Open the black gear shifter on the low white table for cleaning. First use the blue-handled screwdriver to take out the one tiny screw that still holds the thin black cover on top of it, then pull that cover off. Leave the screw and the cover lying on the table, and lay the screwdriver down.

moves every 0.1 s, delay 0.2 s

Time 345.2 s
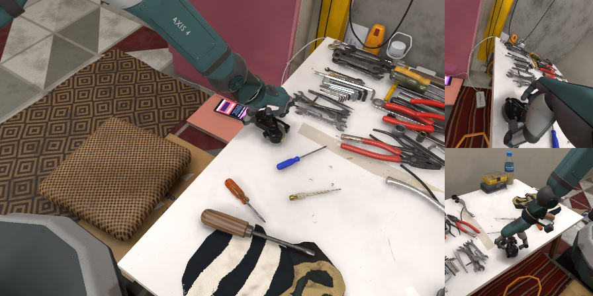C549 R527665413496599513595500531031t516515608i516579608m506543572e453546367

Rt501504499i501494500
R500495499t501511499i501488500
R501491498499499499500t501511499
R502492495497497499500t501505499i501495500
R504496493495495498500t500499499i500498499
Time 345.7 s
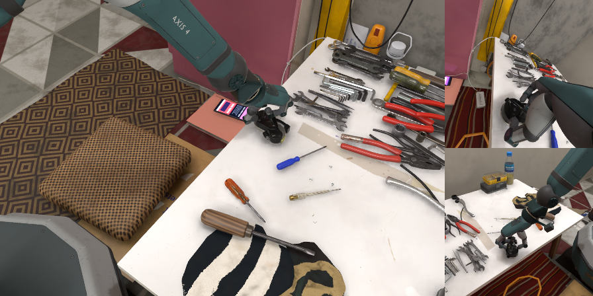C549 R527665413496599513595500531024t516519607i516573608m506543574e453545367

R505498491495494498500t500498500i500499500
R505499491495494498500t500501500i500499500
R505499491495494498500t500503500
R504500492495494498500t500502499i501497499m500500499
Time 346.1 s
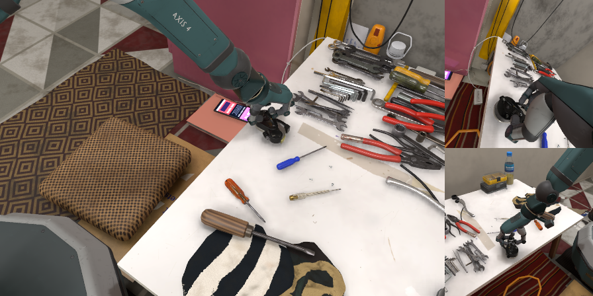C549 R528662410498600506592500538017t517523607i517567608m506543574e453544366

R503500495497496499500t500502500i500500499m500501500
R501500498i500501500
Rm500500501
hold
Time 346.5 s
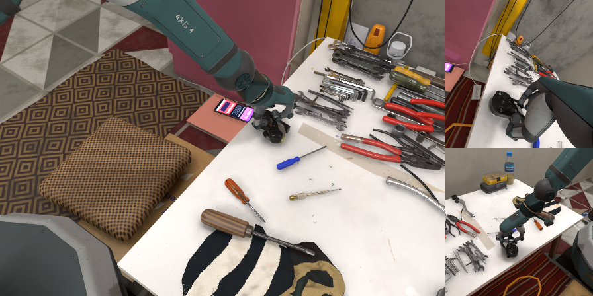C549 R530662407500600500590500544014t517526606i518566607m506544574e453544365

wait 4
R501503499500500500500
R503505498
R503506499
R501505499
R500505500
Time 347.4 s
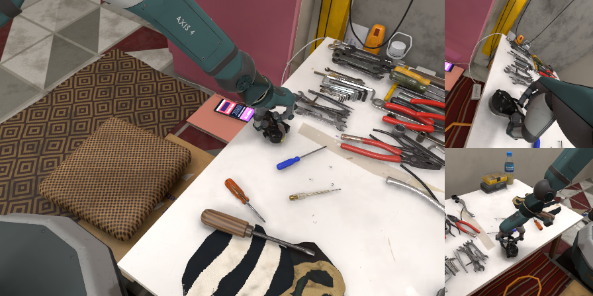C549 R530663406500600500590500544014t517527607i517567608m506543575e454545364

R500504500
hold
hold
hold
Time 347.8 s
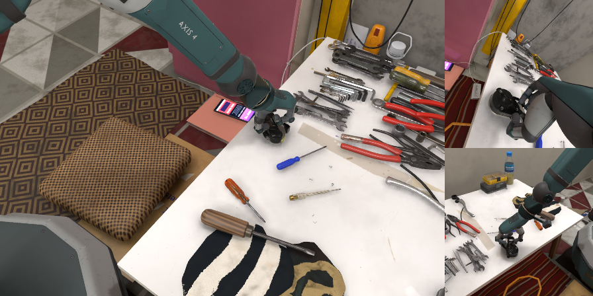C549 R531665406500600500590500544014t517527607i517567608m506543575e455546365

Rt501505500i501495500
hold
Ri500495500
Ri499500500
hold
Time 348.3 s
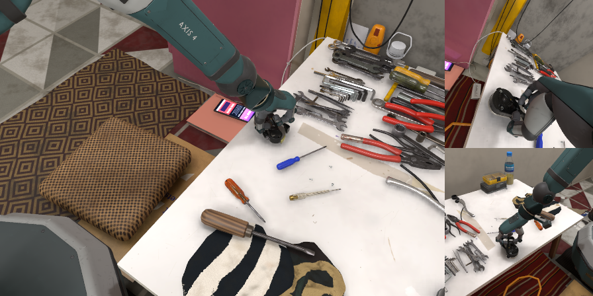C549 R531665406500600500590500544008t518531607i518564608m506543575e455546365

Rt500499500i500499500
Rt500501498i501494498m500500498
Rt501505497i502490496m500500497
Rt501509496i502488495m500500497
Ri501493497m500500497
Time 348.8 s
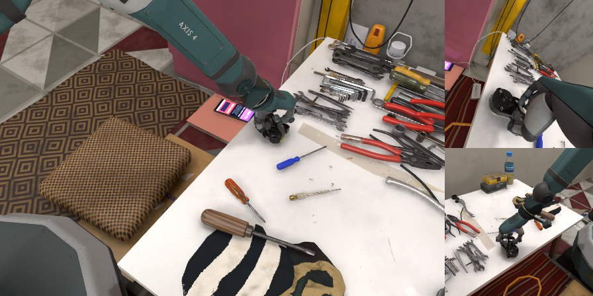C549 R531665406500600500590500544006t518532606i518562608m506543574e455546365

Rt499497502i499506503m500500502
Rm500500502
Rt499494503
Rm500500502
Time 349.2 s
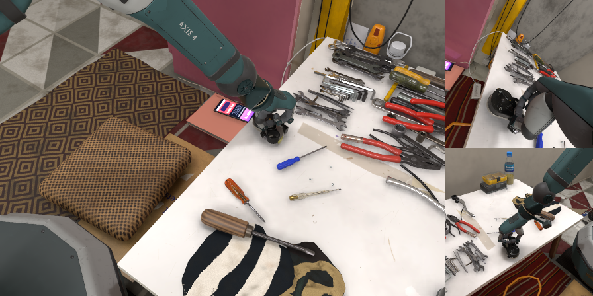C549 R531665406500600500590500544000t519539603i519554604m506543571e455546365

Rm500500501
R499499499
R499498499t500498501
R500497500t500499501
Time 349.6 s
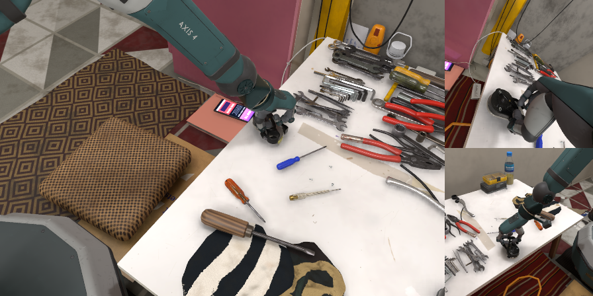C549 R531665406500600500590500544003t518534606i518560607m506543574e455546365

R500497500
R500497500
hold
hold
